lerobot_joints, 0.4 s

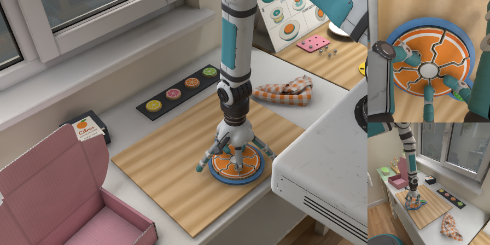R joints 5 60 115 3 5 32, 458 -34 38, -1 0 -100, 76 -65 -1, 50, tips 0 -33 136, 109 -35 132, 19 26 135, -20 27 136, -109 -35 133. Torso joints 860. Base. Camera -91 586 926, 58 -47 -66, -69 -72 -10
{"j1.pos": 5.1, "j2.pos": 60.0, "j3.pos": 115.1, "j4.pos": 3.0, "j5.pos": 5.2, "j6.pos": 32.2, "grip.pos": 32, "thumb_x.pos": 0.0, "thumb_y.pos": -33.2, "thumb_z.pos": 135.6, "index_x.pos": 108.9, "index_y.pos": -35.4, "index_z.pos": 132.2, "middle_x.pos": 19.5, "middle_y.pos": 26.2, "middle_z.pos": 135.0, "ring_x.pos": -19.8, "ring_y.pos": 26.8, "ring_z.pos": 135.7, "little_x.pos": -108.7, "little_y.pos": -35.3, "little_z.pos": 132.5, "t1.pos": 859.9, "forward.pos": 0.0, "left.pos": 0.0, "turn_left.pos": 0.0}

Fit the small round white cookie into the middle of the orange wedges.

{"j1.pos": 5.2, "j2.pos": 53.1, "j3.pos": 120.1, "j4.pos": 2.2, "j5.pos": 7.1, "j6.pos": 32.9, "grip.pos": 50, "thumb_x.pos": 0.0, "thumb_y.pos": -46.4, "thumb_z.pos": 146.1, "index_x.pos": 111.5, "index_y.pos": -36.1, "index_z.pos": 129.9, "middle_x.pos": 27.9, "middle_y.pos": 39.1, "middle_z.pos": 146.7, "ring_x.pos": -28.1, "ring_y.pos": 38.3, "ring_z.pos": 146.4, "little_x.pos": -112.4, "little_y.pos": -37.0, "little_z.pos": 129.6, "t1.pos": 860.1, "forward.pos": 0.0, "left.pos": -0.2, "turn_left.pos": 0.0}
